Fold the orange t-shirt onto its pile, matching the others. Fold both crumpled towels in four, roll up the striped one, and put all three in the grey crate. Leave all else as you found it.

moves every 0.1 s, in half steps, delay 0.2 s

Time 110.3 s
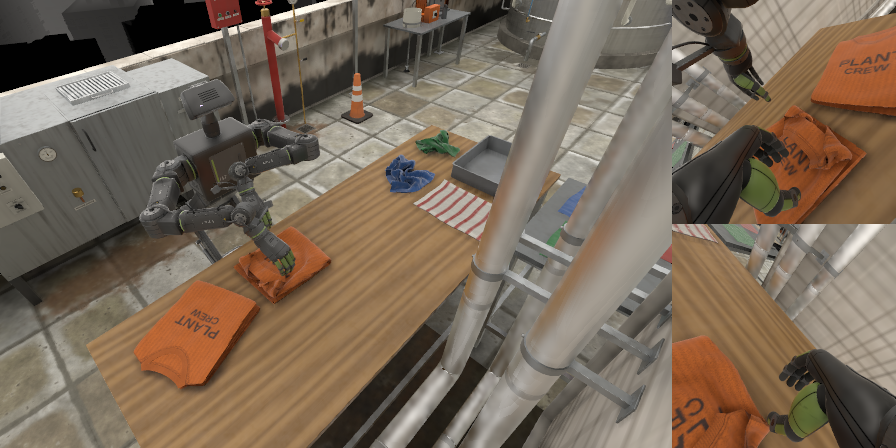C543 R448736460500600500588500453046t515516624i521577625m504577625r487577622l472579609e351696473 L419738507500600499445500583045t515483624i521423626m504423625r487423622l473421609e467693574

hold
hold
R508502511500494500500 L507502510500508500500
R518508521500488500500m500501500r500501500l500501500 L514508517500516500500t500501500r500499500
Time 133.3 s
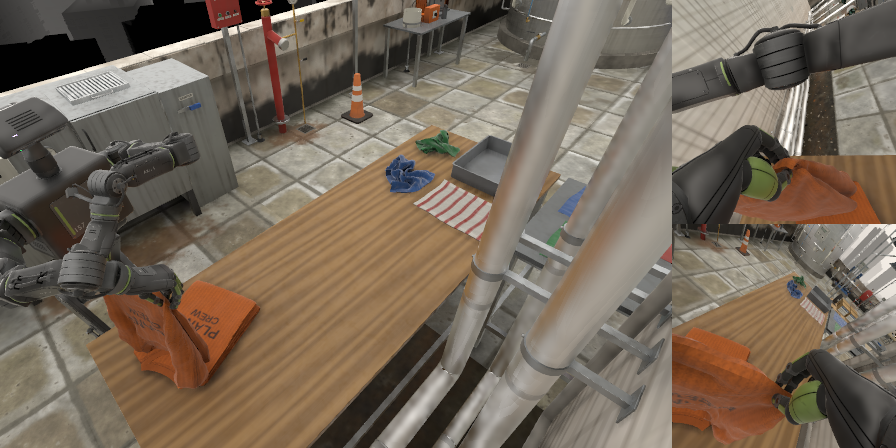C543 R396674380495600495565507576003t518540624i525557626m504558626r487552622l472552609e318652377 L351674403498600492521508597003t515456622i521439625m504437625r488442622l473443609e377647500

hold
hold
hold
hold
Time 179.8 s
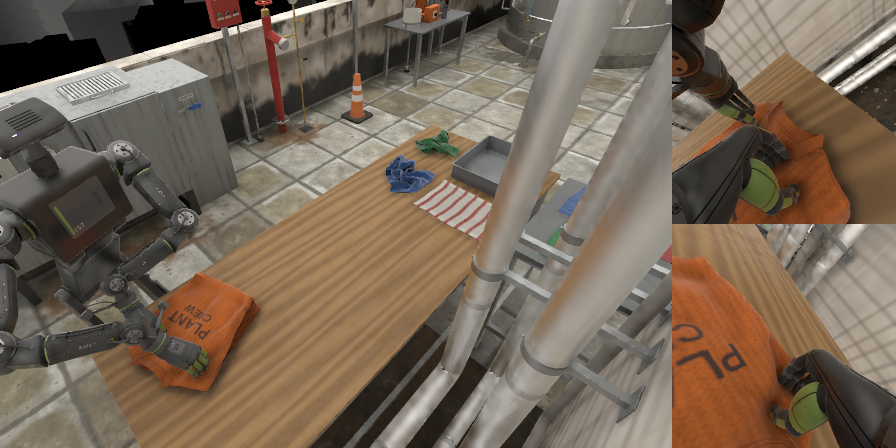C543 R385765387500600500599500487032t515524624i521571625m504572625r487568622l473570610e292700362 L344766404500600500426500567031t515474623i521429625m504427624r487429621l473428609e361716490

Rt500502500i500499500m500499500r500496500l500496500 Lt500499500i500502500m500503500r500506500l500504500
R496500502t501508499i500497500m500497499 Lt499504502i500499501r500506500l500504500
Rt501513498i500494499m500496499 Lt499505502m500502501l500503500
Rt501514497i500493499m500496499 Lt499505502i500498501r500504500l500503500
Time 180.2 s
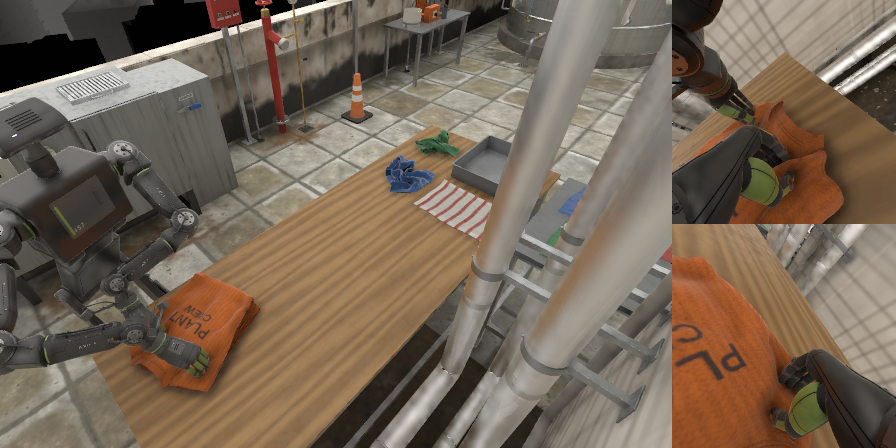C543 R385765387500600500599500487033t515524624i521572625m504572625r487570622l472572610e292700362 L345767404500600500426500567013t516462621i521437624m504431624r487433622l473432609e361716490

Rt501511497i500493499m500496499r500498500l500498499 Lt499505502
Rt501506499m500497500r500498500l500497499 Lt500505501i500498501m500500501r500501500l500499500
Rt500500501i500498500r500497500l500497500 L501500502t500506501i500496501m500499500r500498500l500495500
Rt500497502i500500501r500497500l500498500 Lt500507501i500496501m500498500r500495499l500494500
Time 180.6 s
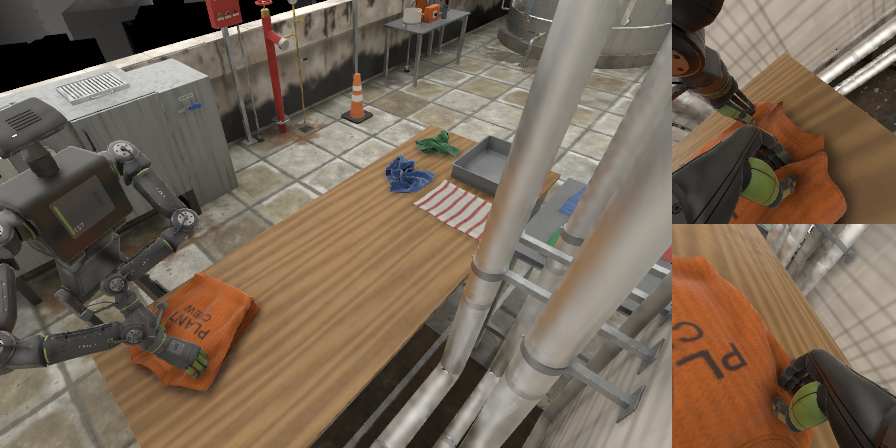C543 R385765387500600500599500487016t516536621i521566624m504568624r487567622l473569609e292700362 L345766404500600499426500567018t515467623i521436625m504433625r487435622l473435609e361716490

Rt500496501r500497500l500498500 Lt499507501i500496500l500495500
Rt500496501m500499500l500498500 Lt499506501r500496500
Rr500498500l500498500 Lt500504501i500499500m500501501r501499500l500501500
R497500503t500496501i500501500r500501500l500500501 Ll500501500
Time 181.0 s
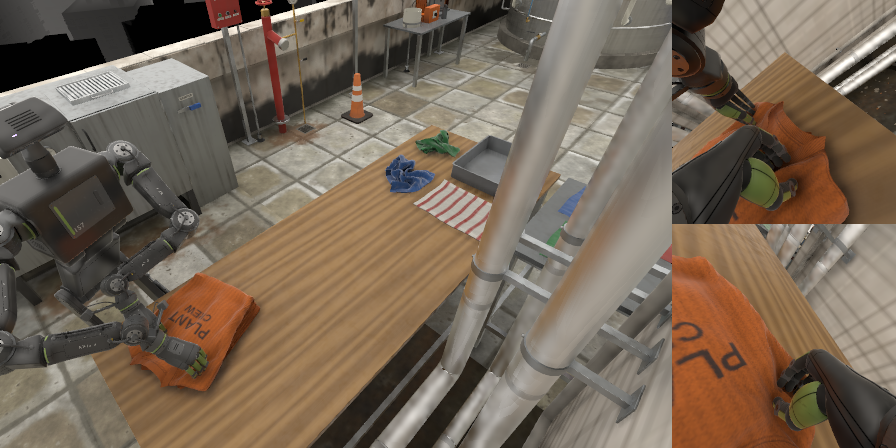C543 R385765387500600500599500487016t516535623i521565625m504567625r487563622l472566609e292700362 L345766404500600500426500567026t515473624i521432625m504431625r487431621l473429609e361716490

Rt499494501i500502500m500501500r500504500l500504500 L499502503t500497500i500501500r500505500l500505500
Rt499492502m500501501r500506500l500506500 Lt501491498i500504499m500501499r500506500l500505500
Ri500502501 Lt500491498m500501499
Rt500497501i500501500m500501500r500498500l500498500 Lt500493498i500503499m500501499r500503500l500502500
R496500502t500497501i500499501m500498500r500499500l500499500 Lt501491498i500504500m500502500
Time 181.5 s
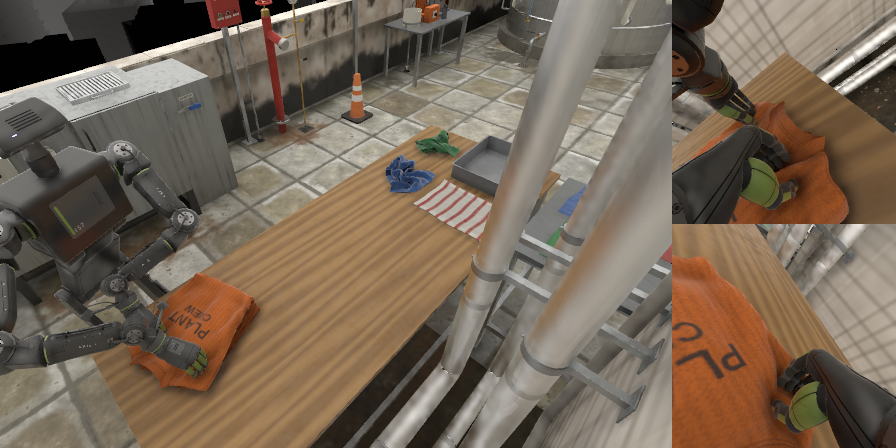C543 R385765387500600500599500487022t515530624i521566625m504568625r487567622l472569609e291700362 L345767404500600500426500567021t515469624i521434625m504433625r488435621l472434609e361716490

Rt500499500i501500500m500499500r500497500l500497500 Lt501488497i500506499m500503500
Rt501506498i500496499m500498499r500496500l500496500 L501500502t502481493i500510497m500506498r500502500l500501500
R497500503t501514496i500493498m500496499 Lt502485494m500506498r500503500l500502500
Rt502517495i499491497m500495498r500497500 Lt501493498i500505499m500504499r500504500l500503500
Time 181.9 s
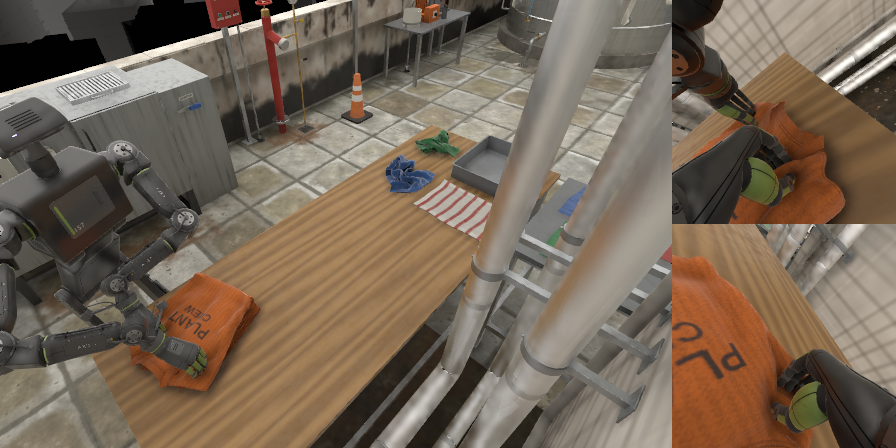C543 R385765387500600500599500487022t515530624i521566625m504567625r487565622l472567609e291700362 L345767404500600500426500567008t516460621i521439624m504434625r488436622l472435609e361716490

Rt501514496i499492498 Lt500499500i499503500
Rt501510497i500494499m500496499r500499500l500499500
Ri500495499r500499500l500498500 Lt500499500m500501501r500504499l500502500
R496498502t501508497i500494498m500496500r500498500l500497500 L499500503t500497499i500503499m500501500
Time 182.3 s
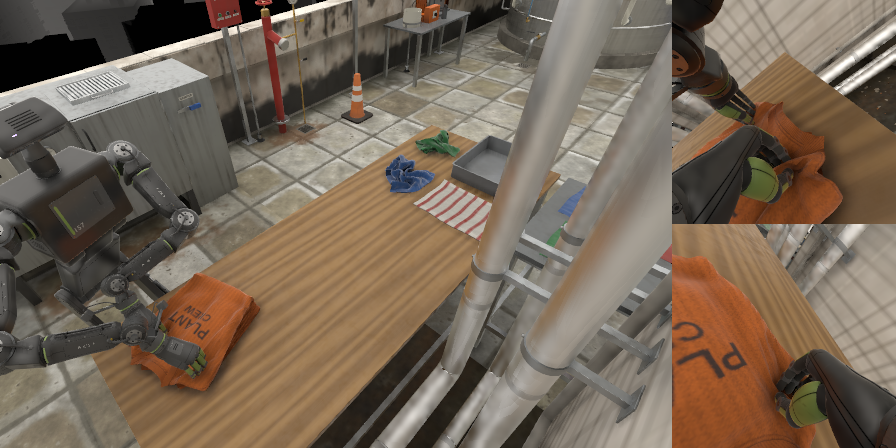C543 R385765387500600500599500487001t516545620i520559623m504563624r487561622l472564609e291700361 L345767404500600500426500567004t516458621i521440624m504438624r487438622l472438609e361716490

Ri500494498r500497500l500497500 Lt501492498i500505499m500503500
Rt500504499r500497500
Rt500504499i500494499m500498500l500498500 L501500502500498500500t501490496i500507498m500503499r500503500l500501500
Rt502512494i499489496m500496498r500498500 Lt502480491i500513496m501507498r500503500l500502500
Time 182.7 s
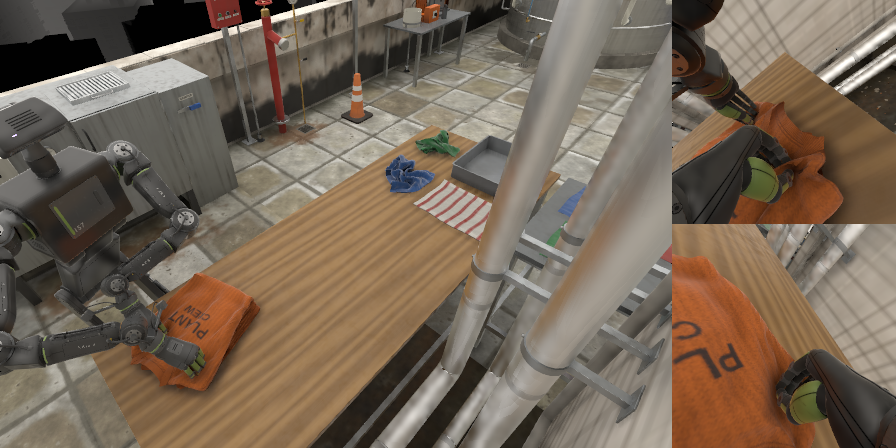C543 R384765387500600500599500487000t517549619i521557623m504559623r487559622l472561609e291700361 L345767404500600500426500567003t516458621i520440624m504439624r487439622l472439609e361716490

R497498503t502515493i499488496m500495499r500498500l501498500 Lt502479490i500514495r500503500
Ri499487495m500496499r500498500
Rm500496499r500498500l500498500 L498500501t502478489i499515494m500507497r500503499l500501500
Rt500490506i500498501m500499502r500495500l500495500 L500500500l500501500
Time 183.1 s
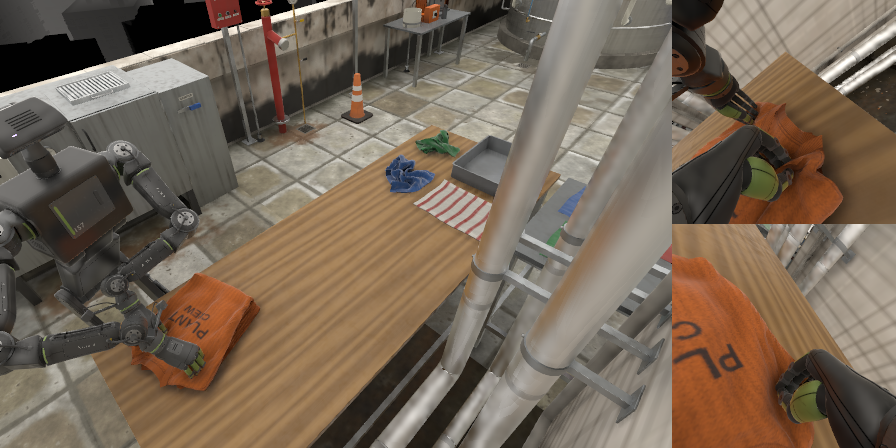C543 R384765387500600500599500487000t515551619i521557624m504556623r487556622l472558609e291700361 L345767403500600500425500566002t516457622i521440625m504440625r487441622l472441609e361716490

R497500503t500491506r500495500l500495500 Lr500503499
Rt500494504i500496500m500498501r500494500l500494500 Lm500507497l501501500
Rt500500502i500494500m500496501r500495500l500495500
Rt500502501i500494500m500496501 Lr501503500
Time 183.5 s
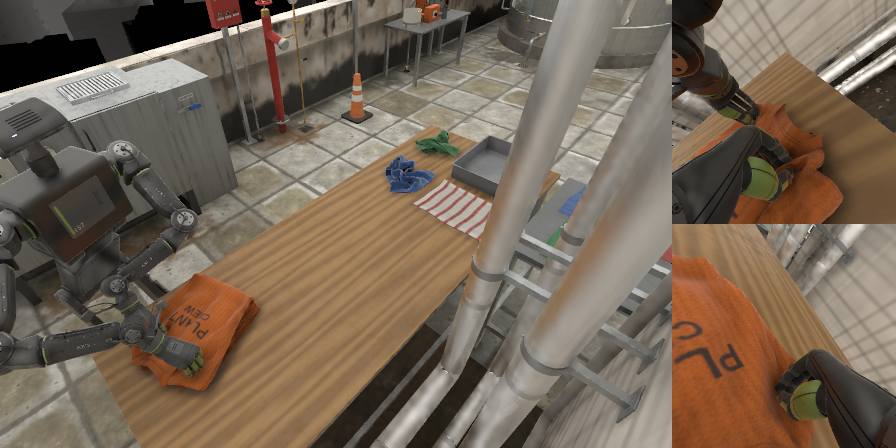C543 R384765387500600500599500487000t515545623i521557626m504555625r487552622l472554609e291700361 L345767403500600500425500566001t516457622i521440625m504441624r487442622l472442609e360716489

Rt500503500i500493499m500495500 Lt502477489i499516494
Rt500505499i499493498
R496500502t502518493i498486495m501493497 Lm501507497
Rt504530487i498481492m501490495 Lm501508497r500503499l500501500
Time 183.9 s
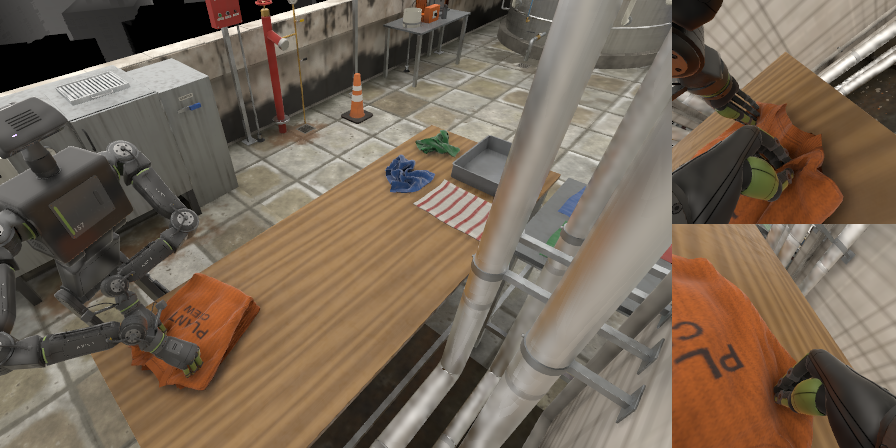C543 R384765387500600500599500487000t515544625i522554627m504552626r487547622l472549609e291700361 L345767403500600500425500566001t517457622i521440625m504441624r487443623l473443609e360715489

Rt505534483i498478490m501490495
Lm500508497
hold
Li498517494r500503499
hold
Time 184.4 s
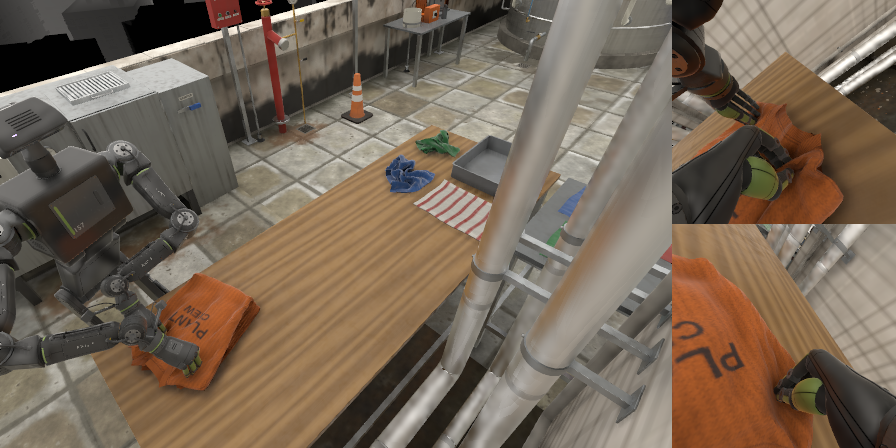C543 R384765387500600500599500487000t514548624i522553626m505549626r487547622l472549609e290700361 L345767403500600500425500567001t516457622i520441625m504442625r487444622l473444609e360715489

Lt502476488
Lm500508497l500501500
Li500517493
Lr501503499
hold
hold
Lr500503499
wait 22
R499496503
R499494503t504530485i497480491m500491495
R499490503t503521490i498484493m500495496r500502500l500502500
R500486504t501506497i498493497m499500498r500505500l499505500
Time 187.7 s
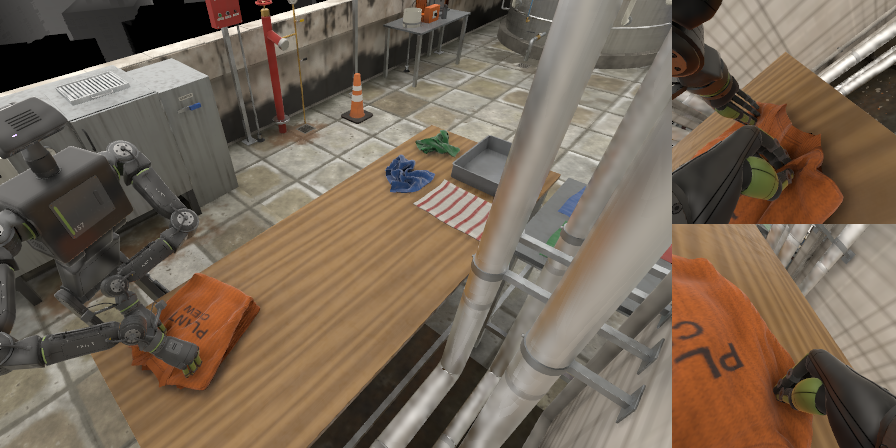C543 R384765387500600500599500487000t515548624i522552626m505549626r487547622l472549609e290700361 L345767403500600500425500567001t516457622i521441625m504442625r487444622l473445609e360715489

R500484504t500491500i498503499m499506499r500509500l500509500
R500484504i497502499m499504500r500505500l500505500
R500484504t500489501i498505499m500507501r500507500l500505500
R500486504t500492501i500504500m500506501r500505500l500505500
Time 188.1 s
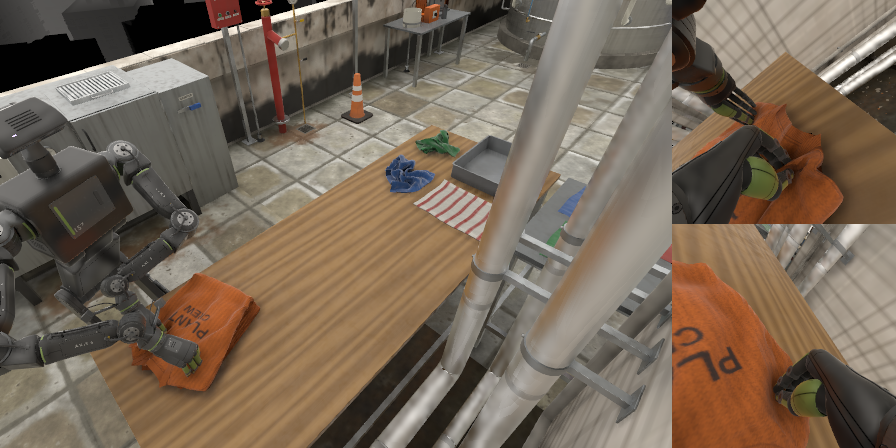C543 R384762387500600500599500487000t515543624i522554625m504553625r487554622l472556609e290699361 L345767403500600500425500567001t516457622i521441625m504442625r487444622l473445609e360715489

R500486504t500493500i500505500m500506500r500506500l500506500
R503486505t500495500i500505500m500505500r500505500l501506500
R503484507500500504500t500489500i500511500m500511500r500511500l500511500
R502484510501500506500t500495500i500505500m500505500r500505500l500505500
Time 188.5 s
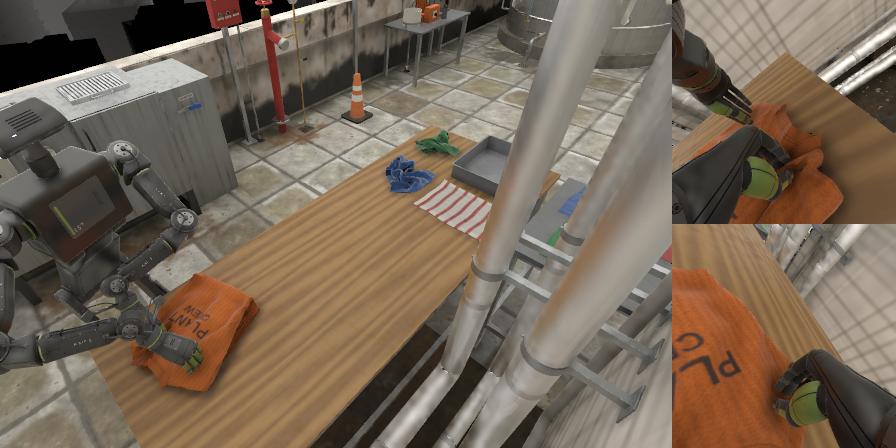C543 R384760388500600500599500487012t515533624i521560625m504561625r487561622l472563609e291698360 L345767403500600500425500567001t516457622i521441625m504442625r487444622l473445609e360715489

R504486509501500506500t500486500i500514500m500513500r500513500l500514500
R503490507501500506500t500495500i500504500m500504500r500504500l500504500
R503494505500500504500t500488500i500512500m500512500r500511500l501511499
R500500504m500508500
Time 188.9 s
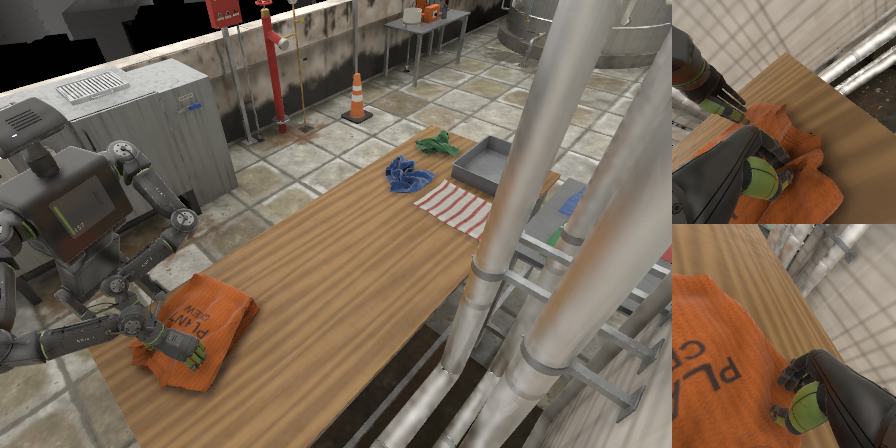C543 R385757389495600501599505487036t515521625i521573625m504573625r487573622l472576610e294696361 L346767403500600500425500567001t516457622i521441625m504442625r487444622l473445609e360715489

R500506504
R500510504l500502500
R499512503r500501500
R499510503
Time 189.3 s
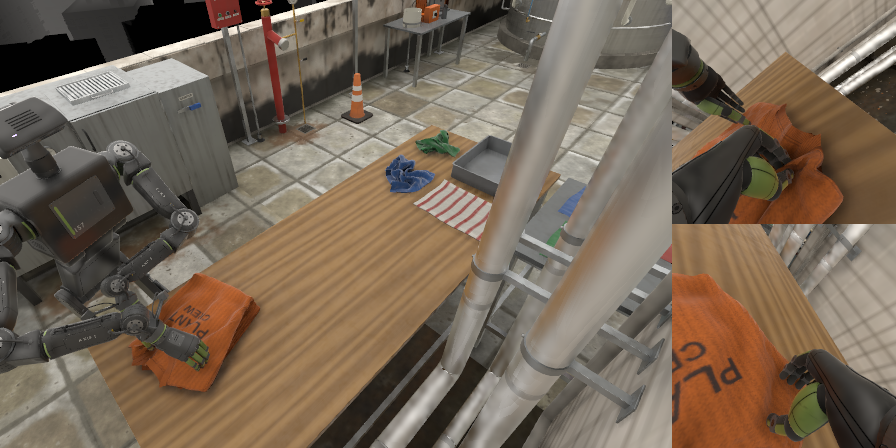C543 R385758389494600501599506487051t515514625i521580625m504580625r487580622l473582609e294696362 L346767403500600500425500567001t516457622i521441625m504442625r487444622l473445609e360715489

hold
hold
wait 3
R498502501
R498506501
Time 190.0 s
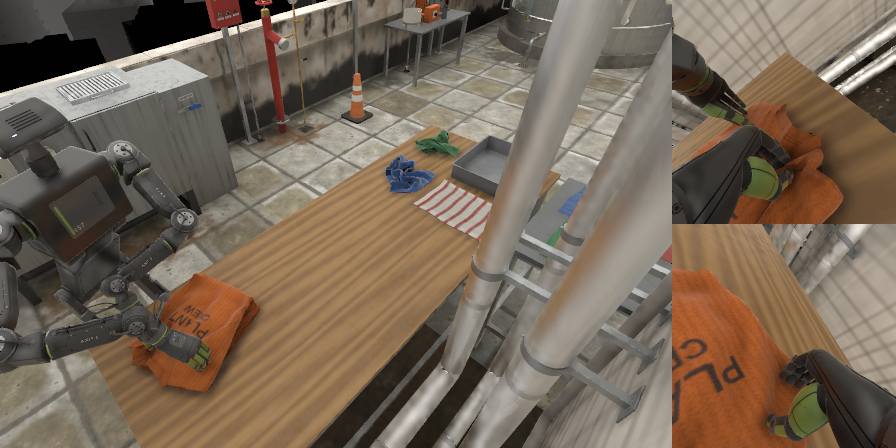C543 R385760390494600501599506487052t515513625i521580625m504581625r487581622l473583609e294698362 L345767403500600500425500567001t516457622i521441625m504442625r487444622l473445609e360715489

R499512503
R500514504
R499516503
R498516501
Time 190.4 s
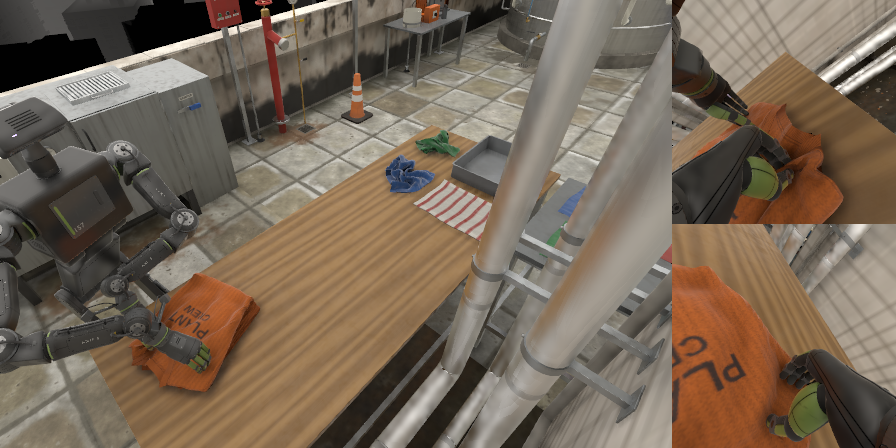C543 R385763390494600501599506487052t515513625i521580625m504581625r487581622l473583609e294699363 L345767403500600500425500567001t516457622i521441625m504442625r487444622l473445609e360715489

R498512501
R499510503
Ri499500500
hold
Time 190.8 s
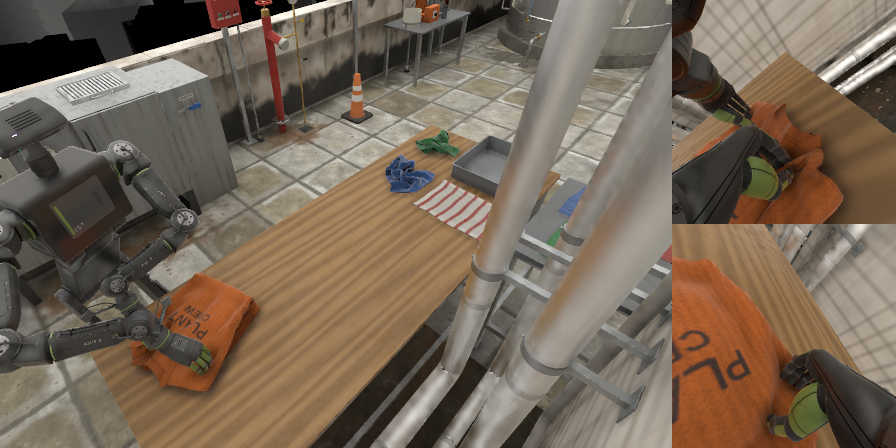C543 R385765390495600501599505487052t515513625i521580625m504580625r487581622l473583609e294700363 L345766403500600500425500567001t516457622i521441625m504442625r487444622l473445609e360715489

Rt501500500
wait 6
Rt500501499i500499500
hold
hold
R496504502501500506500
R499504503501500511500
R499504503501500511500t499501500
